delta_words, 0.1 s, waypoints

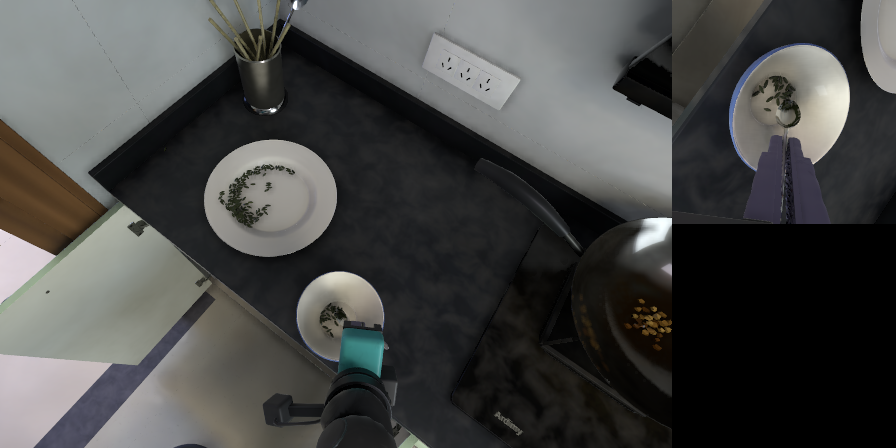R 71 580 68, 11 86 50, 7 -51 86, 5. Camera 676, 6 91 40, 100 -7 0

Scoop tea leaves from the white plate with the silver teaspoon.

R down 1 away 1 ccw 1 tipright 1 close 5
